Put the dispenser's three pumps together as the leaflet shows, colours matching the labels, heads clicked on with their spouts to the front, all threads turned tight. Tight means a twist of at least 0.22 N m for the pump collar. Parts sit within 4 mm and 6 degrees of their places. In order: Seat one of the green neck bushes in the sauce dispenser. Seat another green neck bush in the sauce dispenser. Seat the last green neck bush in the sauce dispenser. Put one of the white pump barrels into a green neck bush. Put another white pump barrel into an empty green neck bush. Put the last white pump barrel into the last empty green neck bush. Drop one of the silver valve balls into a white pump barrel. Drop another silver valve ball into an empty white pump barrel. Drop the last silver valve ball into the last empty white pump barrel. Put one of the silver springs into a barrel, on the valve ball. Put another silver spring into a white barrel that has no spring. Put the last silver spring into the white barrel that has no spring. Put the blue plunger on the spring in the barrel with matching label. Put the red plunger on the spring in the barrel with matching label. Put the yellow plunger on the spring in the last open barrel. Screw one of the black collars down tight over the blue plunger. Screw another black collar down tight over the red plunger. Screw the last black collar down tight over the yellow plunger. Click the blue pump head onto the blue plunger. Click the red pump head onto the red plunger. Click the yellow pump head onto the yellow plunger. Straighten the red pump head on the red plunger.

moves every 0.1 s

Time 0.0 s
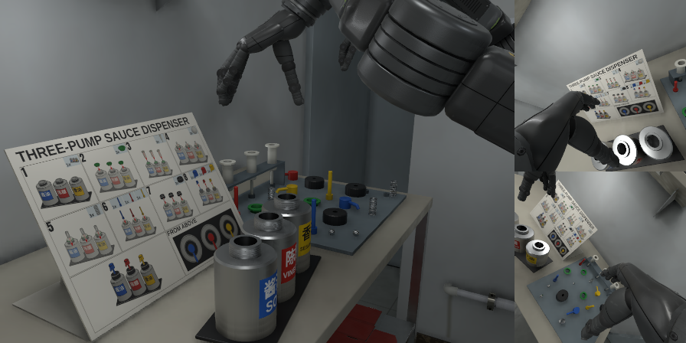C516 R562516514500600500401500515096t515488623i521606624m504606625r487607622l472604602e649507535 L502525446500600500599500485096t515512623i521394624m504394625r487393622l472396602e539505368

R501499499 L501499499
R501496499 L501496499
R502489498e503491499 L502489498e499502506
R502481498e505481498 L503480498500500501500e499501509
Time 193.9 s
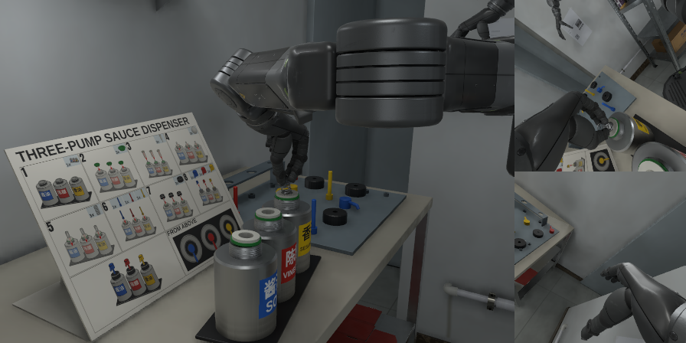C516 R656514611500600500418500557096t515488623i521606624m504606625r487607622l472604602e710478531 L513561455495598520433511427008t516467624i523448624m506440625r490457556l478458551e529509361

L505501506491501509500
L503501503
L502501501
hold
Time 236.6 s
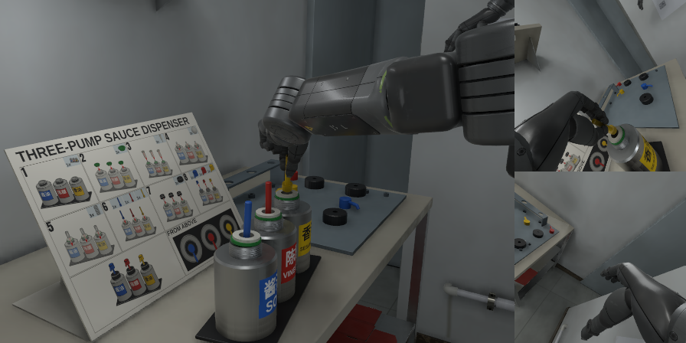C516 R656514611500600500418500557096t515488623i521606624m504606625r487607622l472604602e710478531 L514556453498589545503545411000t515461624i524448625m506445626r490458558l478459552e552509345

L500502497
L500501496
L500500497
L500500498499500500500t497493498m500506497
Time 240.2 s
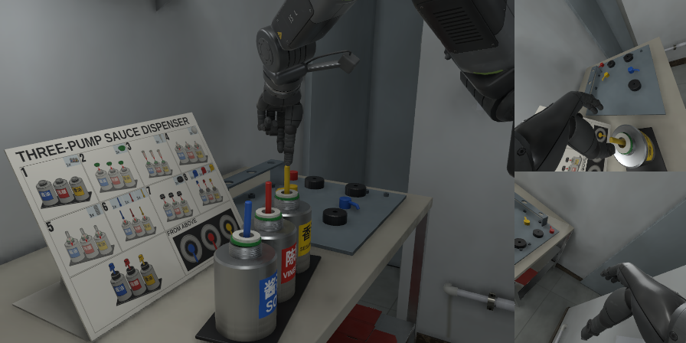C516 R656514611500600500418500557096t515488623i521606624m504606625r487607622l472604602e710478531 L513552464499600503501503400068t515495625i524412626m506411626r490460566l479461559e534474371

L501503542500506499500e470506533
L505511538500506500500
L509519539500506500500
L515526540500507500500
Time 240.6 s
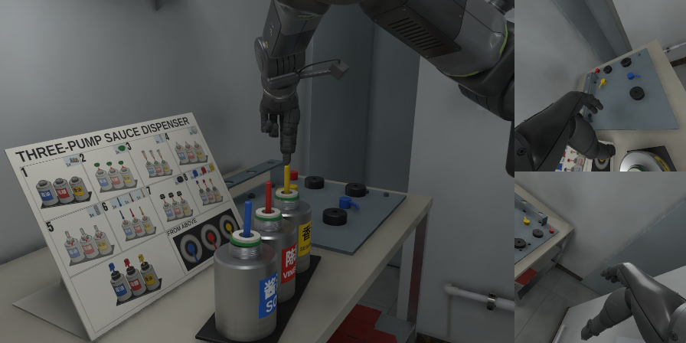C516 R656514611500600500418500557096t515488623i521606624m504606625r487607622l472604602e710478531 L515557483500600502491502400071t515496625i524411626m506411626r490460566l479461559e522478385

L520530541500507500500
L525530538500508500500e473532538
L526527533500507500500e478532533
L525525527500505501500
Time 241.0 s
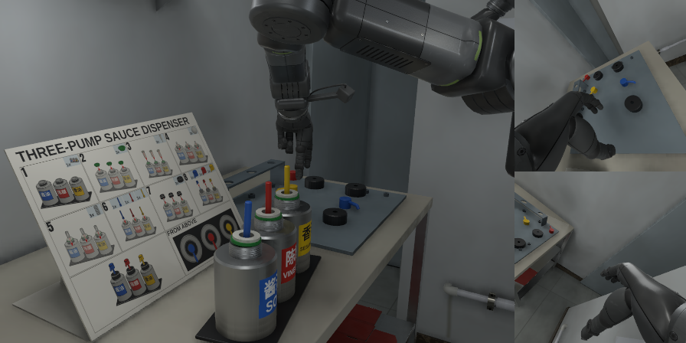C516 R656514612500600500418500557096t515488623i521606624m504606625r487607622l472604602e710478531 L525569497501600500481501402071t515496625i524411626m506411626r490460566l479461559e511489401

L530527525500505501500
L537530525500507500500
L541533522500507500500
L540536518500507500500
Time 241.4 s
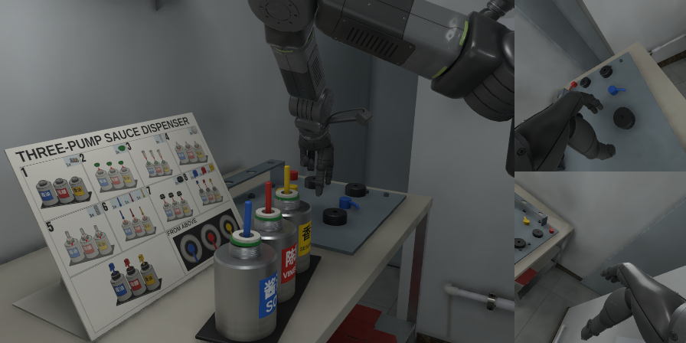C516 R656514612500600500418500557096t515488623i521606624m504606625r487607622l472604602e710478531 L536581506500600499474499403071t515496625i524411626m506410626r490460566l479461559e511484425

L530533511501505499500
L516526504
L505515500
hold
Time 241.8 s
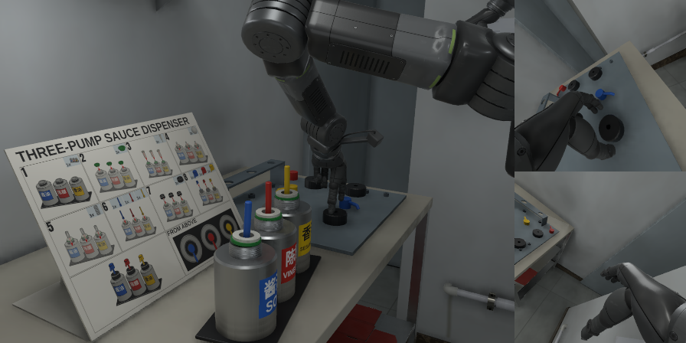C516 R656514611500600500418500557096t515488623i521606624m504606625r487607622l472604602e710478531 L544592509501600500470500405071t515496625i524411626m506410626r490460566l479461559e508495432

hold
hold
hold
L501499499
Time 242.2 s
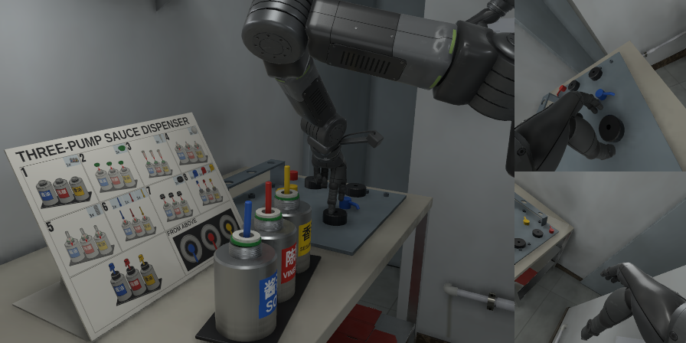C516 R656514612500600500418500557096t515488623i521606624m504606625r487607622l472604602e710478531 L545592510501600500470500405071t515496625i524411626m506410626r490460566l479461559e508495432

hold
hold
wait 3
L501499498
hold
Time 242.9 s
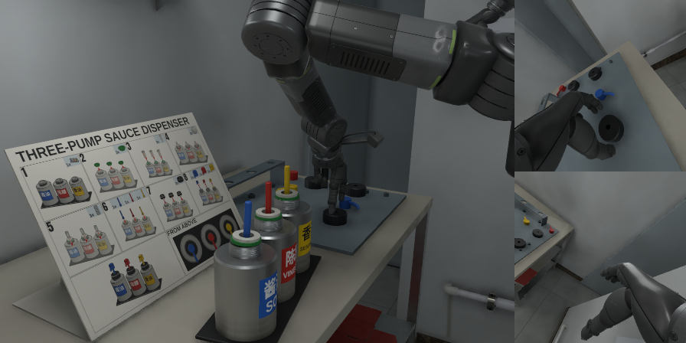C516 R656514612500600500418500557096t515488623i521606624m504606625r487607622l472604602e710478531 L545592509501600500470500405071t515496625i524411626m506410626r490460566l479461559e508496432

L501499498
hold
hold
L501509499500501501500i500501500m500502500
L501519498t500497500i500504500m500505500
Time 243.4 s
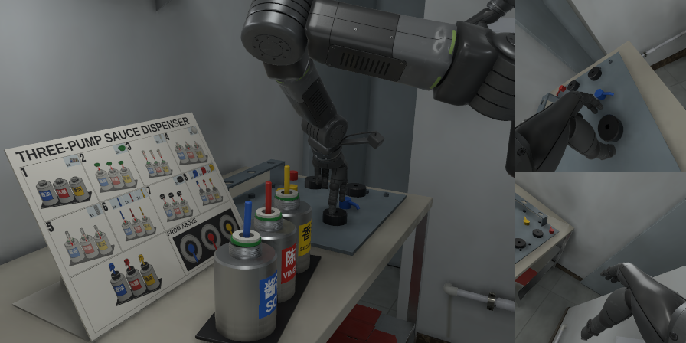C516 R656514612500600500418500557096t515488623i521606624m504606625r487607622l472604602e710478531 L545592509500600500470500405071t515496625i524411626m506411626r490460566l479461559e508497432

L501520498e499513508
L501513498500500500500t500497500i500504500m500505500e501506509
L501506499t500497500i500504500m500505500e501503506
Lt500497500i500504500m500505500e500502501
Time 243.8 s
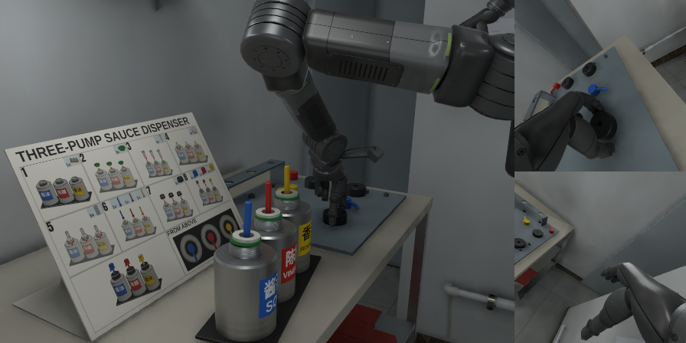C516 R656514612500600500418500557096t515488623i521606624m504606625r487607622l472604602e710478531 L545599509500600500469500405062t515493625i524416626m506417626r490460566l479461559e507500434

Lt500497500i500504500m500505500
Lt500497500i500505500m500506500
Lt500497500i500505500m500506500
Lt500496500i500505500m500506500
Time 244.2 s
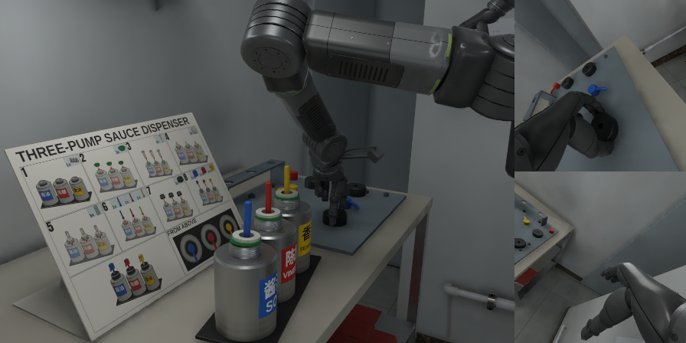C516 R656514612500600500418500557096t515488623i521606624m504606625r487607622l472604602e710478531 L545600509500600500469500405054t515490625i524421626m506422626r490460566l479461559e507501434

Lt500501500i500506500m500500499
Li500506500
Lt500500499i500501500m500502499
Lt501491499i499502499m500506499r500500499l500500499
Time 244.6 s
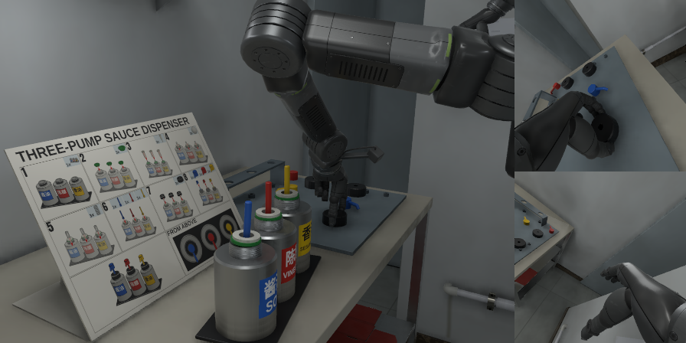C516 R656514612500600500418500557096t515488623i521606624m504606625r487607622l472604602e710478531 L545600509500600500469500405053t515492625i524426626m506424625r490460566l479461559e507501434

Lt501483499i499505499m500509499r500500497l500500497
L500494499t501480498i499508498m500509498l501500497
L500484498r500500497e504481501
L500475490t501481498i499510498m500511497r500500497l501499498e506471495
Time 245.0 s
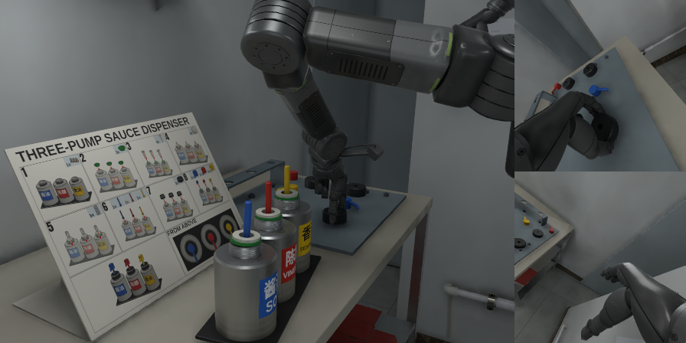C516 R656514612500600500418500557096t515488623i521606624m504606625r487607622l472604602e710478531 L545597508500600500469500405049t515489624i524426625m506425625r491460563l479461557e508498434

L500471477l500500498e505468479
L498471463m500512497r499500497l500500498e505470464
L497472454t500481498i499508499r499500497l500500498e508470457
L495475450e513465456
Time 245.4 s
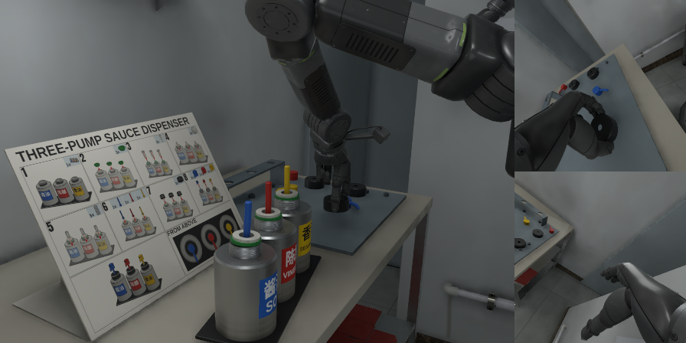C516 R656514612500600500418500557096t515488623i521606624m504606625r487607622l472604602e710478531 L544586496500600500469500405048t515490624i524427625m506426625r490460560l479460554e510486421

L493477448r500499497l500499498e521458461
L490478448e530449471
L488477448e538443481
L486477448r500499499l500499499e544443491
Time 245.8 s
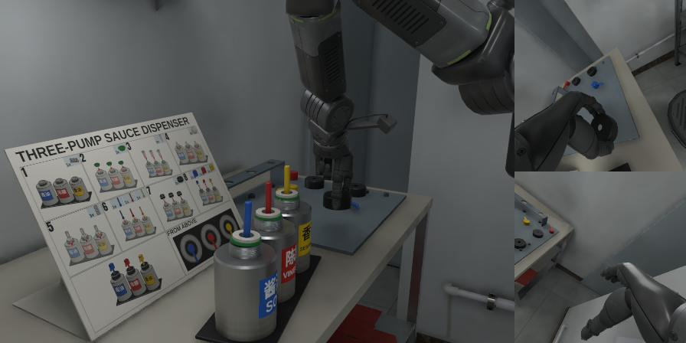C516 R656514611500600500418500557096t515488623i521606624m504606625r487607622l472604602e710478531 L541577475500600500469501405048t515490624i524427625m506426626r490459557l478459552e520468407

L484477451499500501500e545449498
L482478451e543459496
L479477451r500498499e539469489
L477478451e533479481
